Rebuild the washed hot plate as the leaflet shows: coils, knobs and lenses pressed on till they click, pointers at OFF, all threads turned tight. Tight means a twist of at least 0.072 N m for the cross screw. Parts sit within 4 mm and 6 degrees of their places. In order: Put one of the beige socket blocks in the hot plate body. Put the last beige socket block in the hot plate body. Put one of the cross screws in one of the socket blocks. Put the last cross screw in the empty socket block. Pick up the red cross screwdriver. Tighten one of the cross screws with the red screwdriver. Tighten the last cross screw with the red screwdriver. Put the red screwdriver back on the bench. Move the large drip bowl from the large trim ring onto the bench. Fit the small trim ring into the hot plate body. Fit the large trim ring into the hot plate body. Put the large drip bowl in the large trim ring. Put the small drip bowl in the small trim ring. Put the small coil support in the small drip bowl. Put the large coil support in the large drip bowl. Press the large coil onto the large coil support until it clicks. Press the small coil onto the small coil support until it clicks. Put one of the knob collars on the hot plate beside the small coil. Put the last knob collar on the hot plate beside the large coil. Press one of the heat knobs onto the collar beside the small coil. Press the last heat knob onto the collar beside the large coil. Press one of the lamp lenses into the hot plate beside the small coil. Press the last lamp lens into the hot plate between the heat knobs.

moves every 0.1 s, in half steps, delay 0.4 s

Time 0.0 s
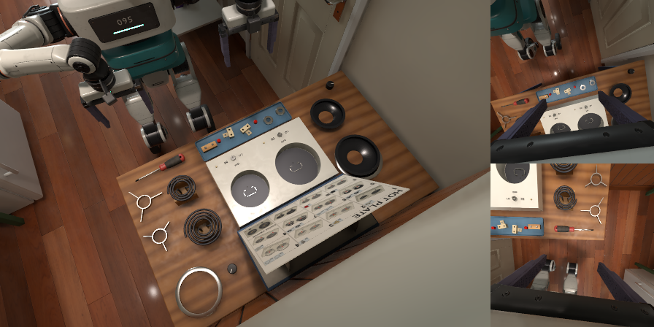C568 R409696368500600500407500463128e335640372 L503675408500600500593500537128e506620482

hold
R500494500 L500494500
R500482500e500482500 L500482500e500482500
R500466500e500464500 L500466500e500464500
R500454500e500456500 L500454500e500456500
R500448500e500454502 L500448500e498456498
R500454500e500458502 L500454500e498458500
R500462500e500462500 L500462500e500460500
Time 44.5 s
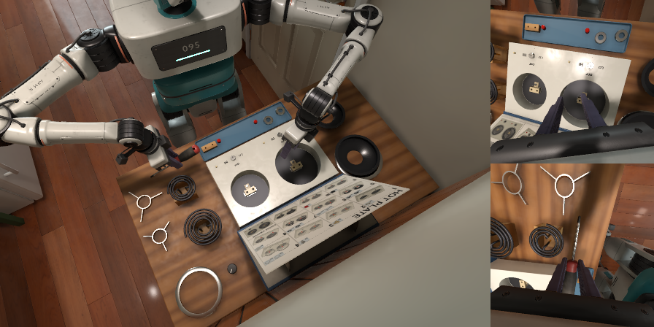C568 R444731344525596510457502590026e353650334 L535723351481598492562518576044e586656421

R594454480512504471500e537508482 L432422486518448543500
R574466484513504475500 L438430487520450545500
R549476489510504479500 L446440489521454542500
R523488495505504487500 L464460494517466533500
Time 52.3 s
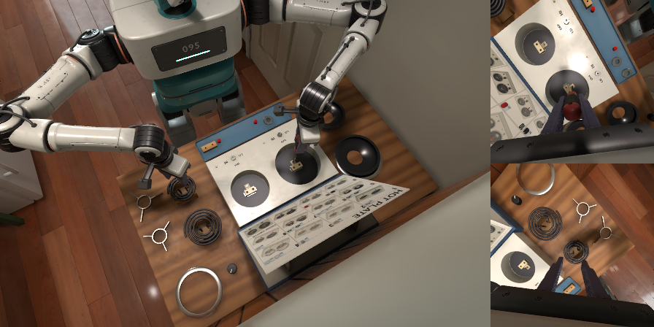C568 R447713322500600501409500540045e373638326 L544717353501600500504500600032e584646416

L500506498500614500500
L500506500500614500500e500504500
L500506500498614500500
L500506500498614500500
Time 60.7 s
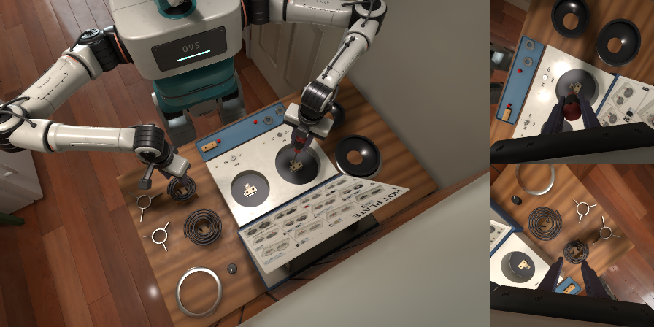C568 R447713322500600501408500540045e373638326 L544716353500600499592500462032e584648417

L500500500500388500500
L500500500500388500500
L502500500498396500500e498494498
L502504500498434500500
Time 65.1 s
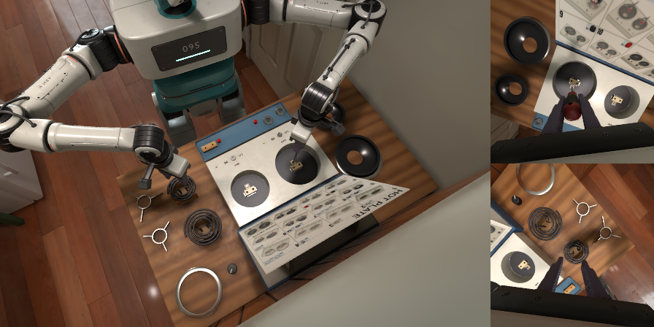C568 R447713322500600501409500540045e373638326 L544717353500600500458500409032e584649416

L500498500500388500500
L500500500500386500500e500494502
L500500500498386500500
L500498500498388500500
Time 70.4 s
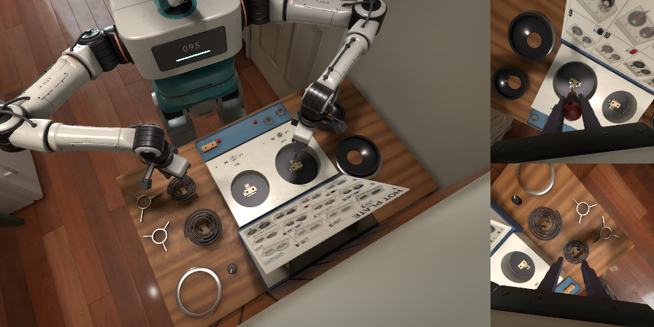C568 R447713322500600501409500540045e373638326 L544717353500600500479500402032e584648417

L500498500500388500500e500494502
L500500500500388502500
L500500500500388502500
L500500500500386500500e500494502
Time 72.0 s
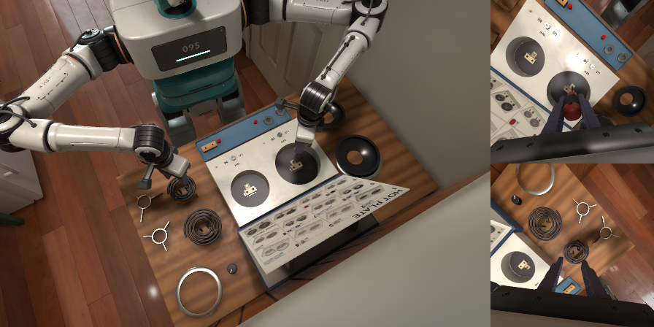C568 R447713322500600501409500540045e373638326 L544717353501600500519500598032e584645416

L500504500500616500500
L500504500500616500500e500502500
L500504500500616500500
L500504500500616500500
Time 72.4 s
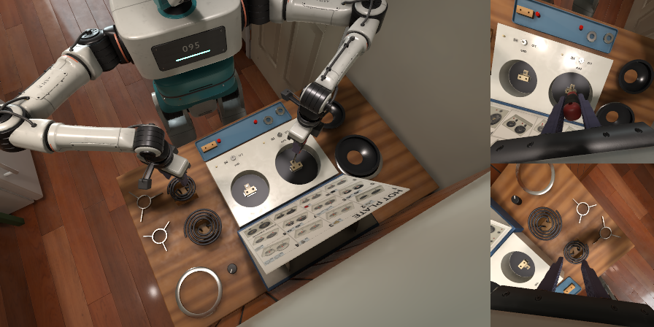C568 R447713322500600501408500540045e373638326 L544718353501600499575500567032e584646417

L500504500500614500500
L500504500500614500500e500502500
L500504500500616500500
L500504502500616500500
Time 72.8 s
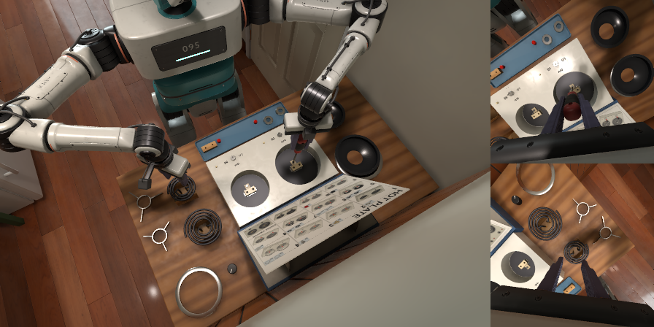C568 R447713322500600501408500540045e373638326 L544718352500600499600500497032e584646417

L500504502500616500500
L500504502500614500500e500500500
L500504500500614500500
L500504500500616500500
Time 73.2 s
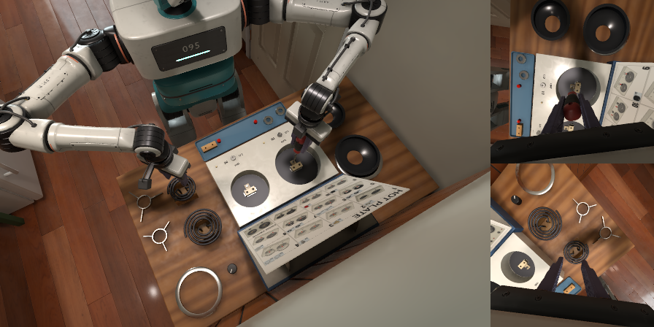C568 R447713322500600501409500540045e373638326 L544718352499600500563500422032e584647417

L500504500500616500500
L500504500500616500500e500504498
L500504500498616500500
L502504500498616500500e500502502
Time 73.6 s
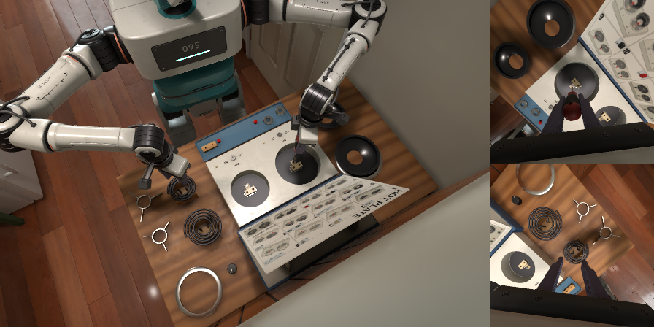C568 R447713322500600501409500540045e373638326 L544718353499600500482500402032e584648416

L500504500500614500500
L500504500500606500500
L500504500500568500500
L500504500498526500500
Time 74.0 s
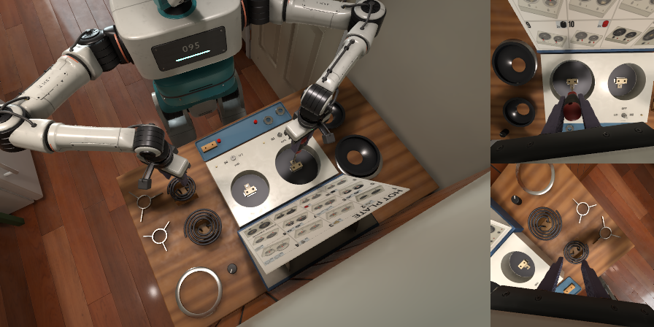C568 R447713322500600501409500540045e373638326 L544718353500600501413500450032e584649416

hold
hold
L500498500500498500500
L500494500500486500500e501488504
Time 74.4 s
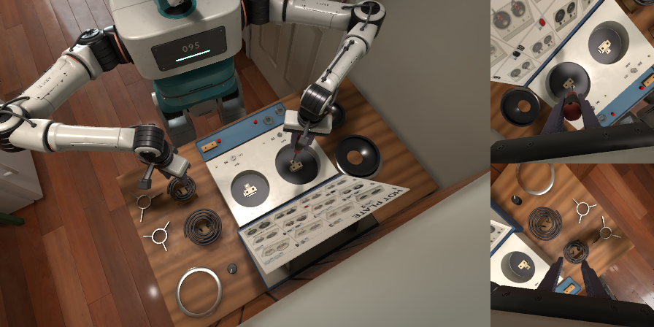C568 R447713322500600501409500540045e373638326 L544718353500600501402500518032e584650416

L500494500500448500500
L500496500500408500500
L500498500500392500500
L500500500500388500500e500496502
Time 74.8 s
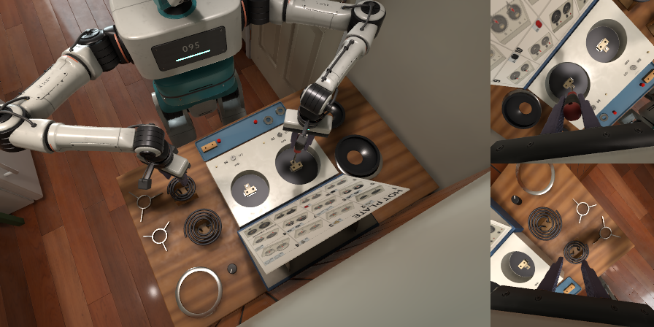C568 R447713322500600501409500540045e373638326 L544718353501600501402500519032e584650416

L500500500500388500500
L500500500500388500500
L500500500500388500500e500494502
L500500500500388500500
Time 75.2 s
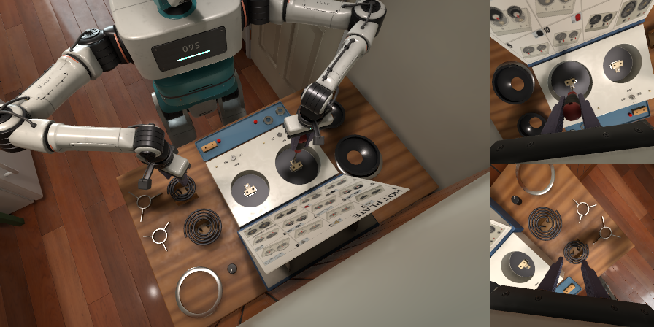C568 R447713322500600501409500540045e373638326 L544717353500600501408500462032e584649416

L498498500500388500500
L500500500500388500500e500496502
L500500500500388500500
L500500500500386500500
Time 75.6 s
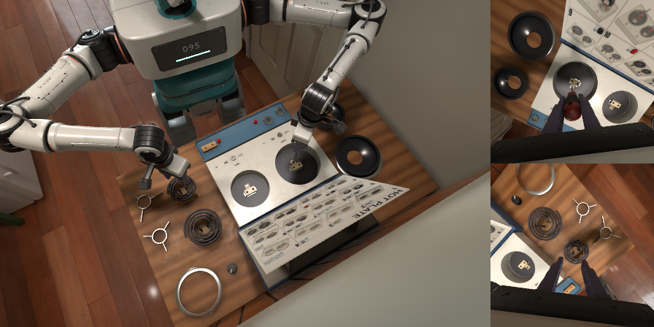C568 R447713322500600501408500540045e373638326 L544717353500600500468500405032e584648416

L500500500500386500500e501492504
L500498500500388500500
L500498500500388500500
L500500498500388500500
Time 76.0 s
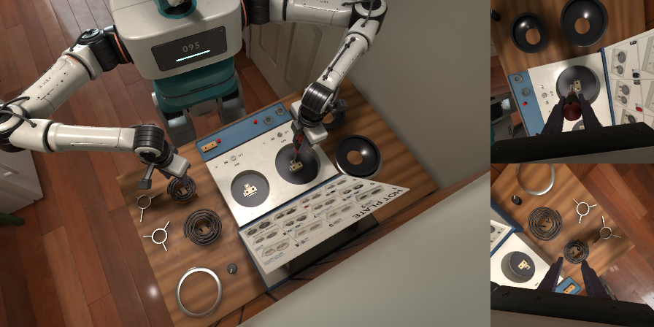C568 R447713322500600501409500540045e373638326 L544717353500600500560500420032e584647417

L500500500500388500500e500492502
L500500500498388500500
L500498500498388500500
L500500500500388502500e497494497
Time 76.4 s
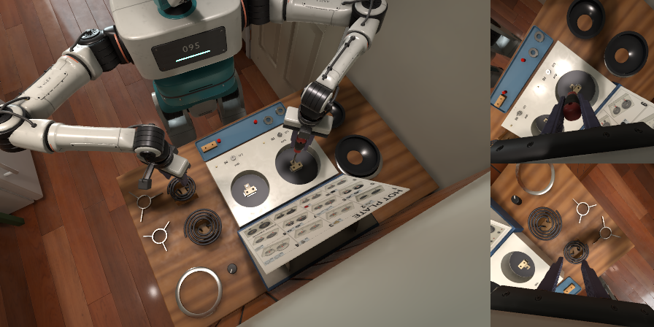C568 R447713322500600501409500540045e373638326 L544717353500600500598500483032e584646417

L500500500500388502500
L500500500500396500500
L500504500500434500500
L500508500500484500500
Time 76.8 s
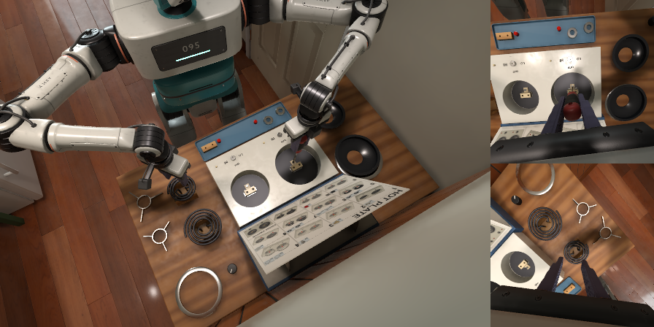C568 R447713322500600501409500540045e373638326 L544717353501600499578500563032e584646417

L500508500500546500500e500498502
L500504500500592500500e500500502
L500504500500612500500
L500504500500618500500
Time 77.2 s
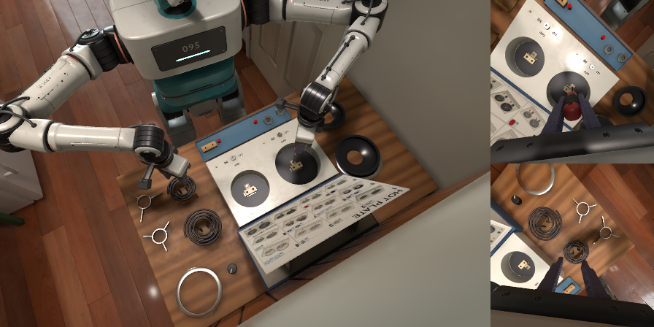C568 R447713322500600501409500540045e373638326 L544717353501600500519500598032e584645416

L500504500500618500500e503506503
L500504500500616500500
L500504500500616500500
L500504500500618500500e500502502
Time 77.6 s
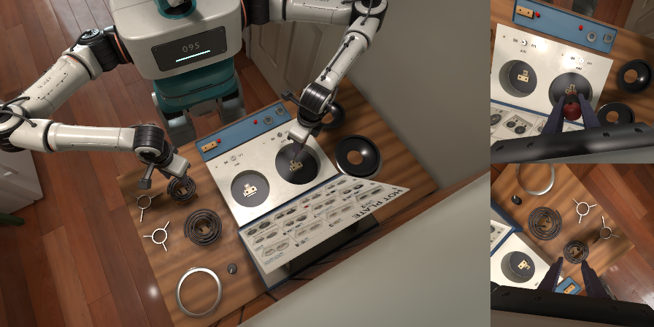C568 R447713322500600501408500540045e373638326 L544718352501600500568500574032e584645416

L500504500500618500500
L500504500500616500500
L500504500500616500500e500504498
L500504500500618500500
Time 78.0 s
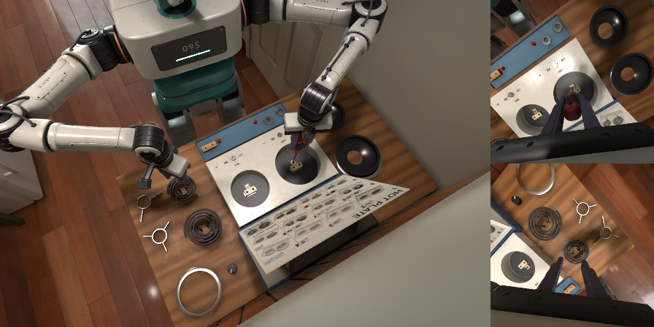C568 R447713322500600501409500540045e373638326 L544718353500600500599500484032e584647417

L500504502500618500500
L500504502500610500500e500502500
L500504502500570500500
L500504500
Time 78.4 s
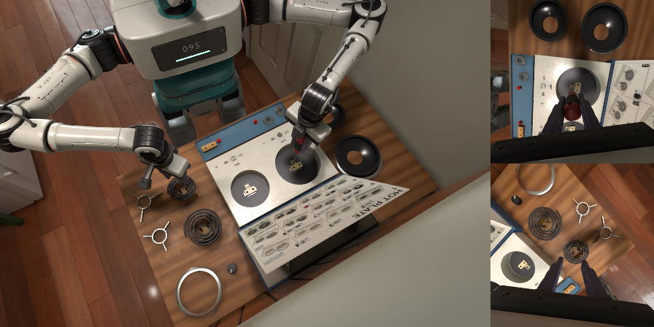C568 R447713322500600501408500540045e373638326 L544718352500600500560500420032e584647416

L500504500500508500500
hold
hold
L500502500500498500500
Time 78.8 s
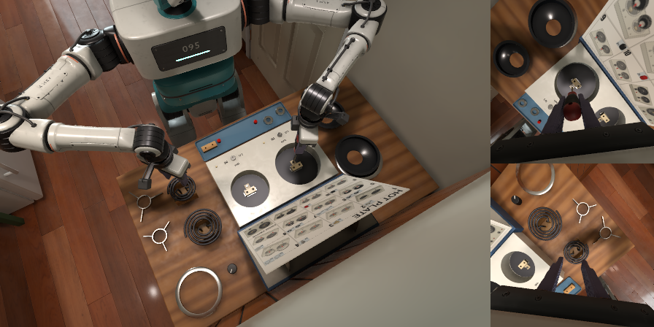C568 R447713322500600501409500540045e373638326 L544718353500600500492500400032e584648416

L500496500500494500500
L500472500500494500500
L500446500
L500448500
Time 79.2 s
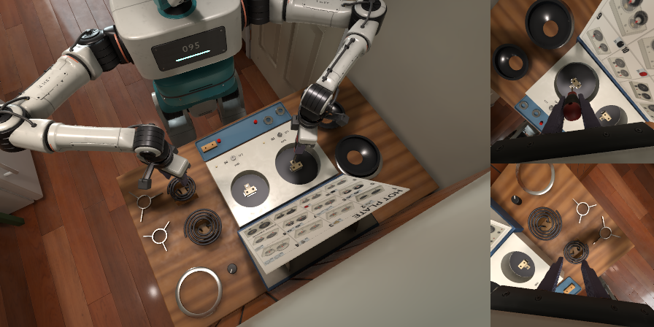C568 R447713322500600501409500540045e373638326 L544718353500600500491500400032e584648416

L498464500500494500500
L493468495500466500500
L484464491500436500500e491476486
L472468486500416500500e485470477
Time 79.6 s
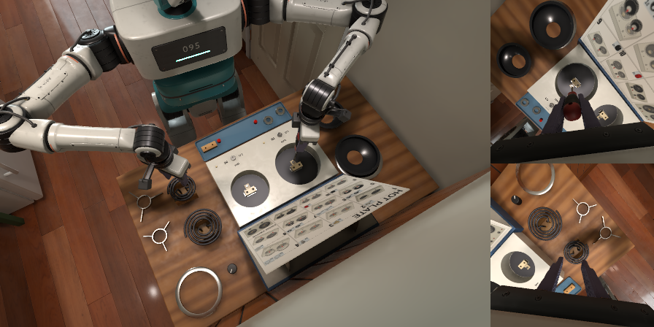C568 R447713322500600501409500540045e373638326 L544712353500600500494500400032e584646416

L463474481500408500500e481474469
L458480478500406500500e478476464
L456484475500404500500e475476460
L452490476500404500500e473478461
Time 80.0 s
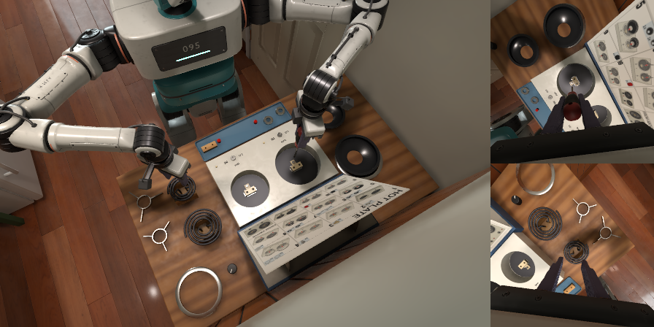C568 R447713322500600501409500540045e373638326 L543704352500600500520500402032e583642415

L451494474500404500500e471480461
L451496474498404502500e469480462
L451496474498404500500e467480462
L451500474500404500500e465480462
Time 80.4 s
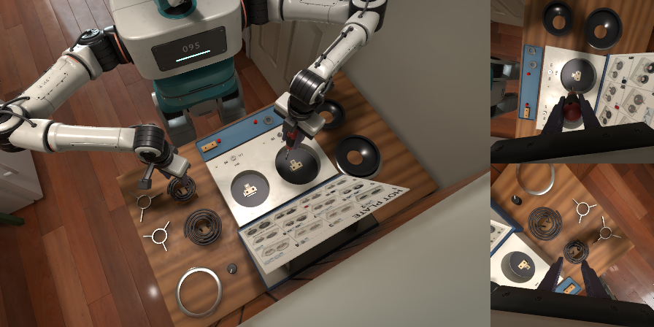C568 R447713322500600501409500540045e373638326 L534699347500600500579500439032e578636407

L449502474500406502500e461480463
L451504474498406500500
L451508474498404500500
L454512475498404500500
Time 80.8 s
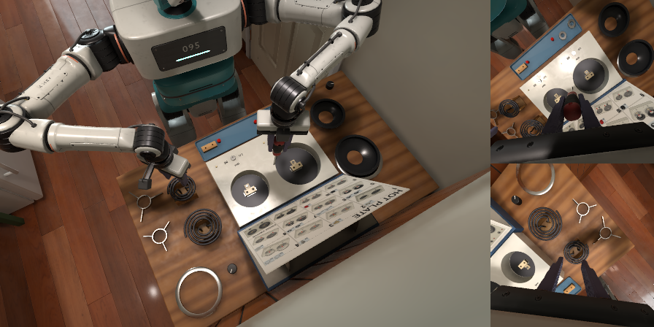C568 R447713322500600501409500540045e373638326 L523698341501600500600499507032e571632398

L456514477498404500500e459484472
L458518478498404500500e460484474
L463524481498408500500e464492475
L475528487498420500500e473498481
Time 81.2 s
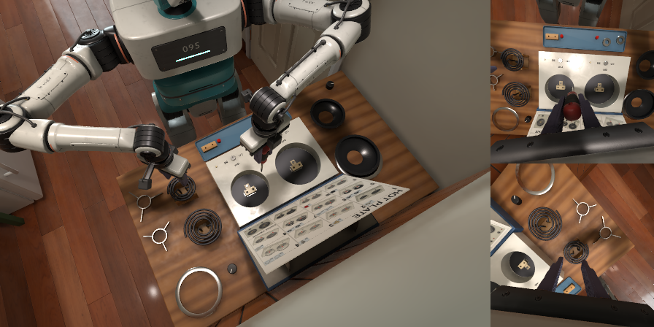C568 R447713322500600501408500540045e373638326 L512699335501600500570499572032e563628390

L486528491498438502500e485500489
L493524495500466502500
L498522500
L500512500498498500500
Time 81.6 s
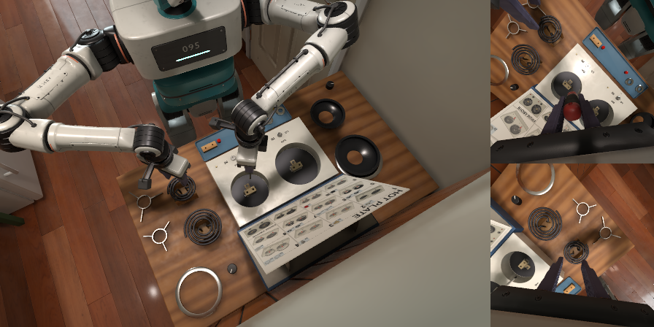C568 R447713322500600501409500540045e373638326 L503704330501600500505500600032e554625384

L502504500
L502500500500500500500
hold
hold
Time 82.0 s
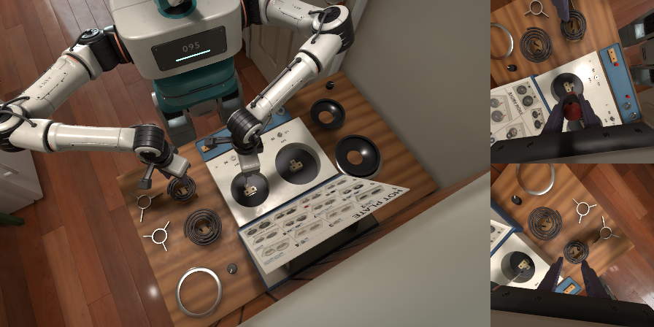C568 R447713322500600501408500540045e373638326 L501710329501600500476500597032e552626382

L502512502500508500500
L504524501500516500500
L504528501500518500500
L500526500500516500500
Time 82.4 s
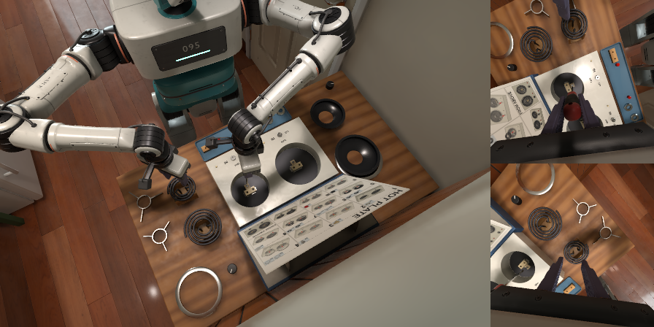C568 R447713322500600501409500540045e373638326 L501710329500600500475500597032e552627382

L500522500500510498500
L500516500500512498500
L500508500500546500500
L502508500500586500500e506516499
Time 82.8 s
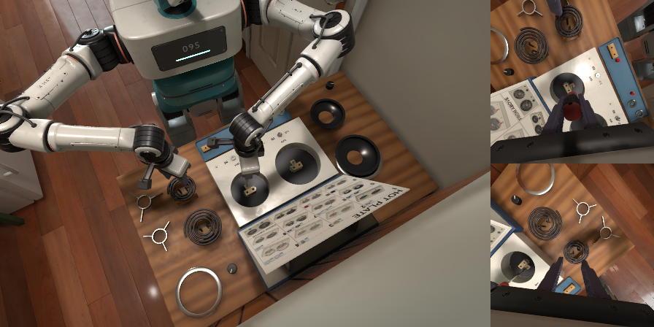C568 R447713322500600501409500540045e373638326 L502714329500600500484500599032e553629381

L502508500500606500500e506516499
L500508500500610498500e508518498
L500506500500610498500e505518497
L502506500502608500500
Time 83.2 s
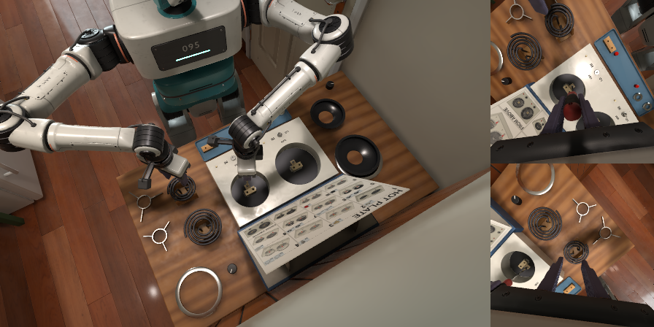C568 R447713322500600501409500540045e373638326 L501717329501600499504501600032e553631381

L502506500502608500500
L502506502500610500500e506516499
L500506502500610500500
L500506502502610498500
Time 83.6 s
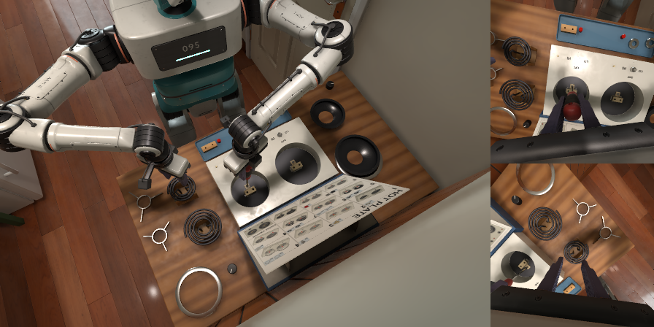C568 R447713322500600501409500540045e373638326 L501717329501600499575500566032e554635380

L500506500502610498500e502514498
L502506502502610500500
L502506502502608500500e502514498
L502506502500608498500
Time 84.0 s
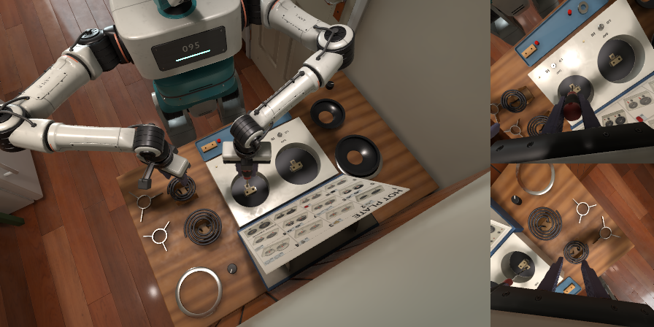C568 R447713322500600501409500540045e373638326 L501717329499600499599500489032e556638380

L502506502500610498500e502508500
L502506502500610498500
L502506502502610498500
L502506502502602498500
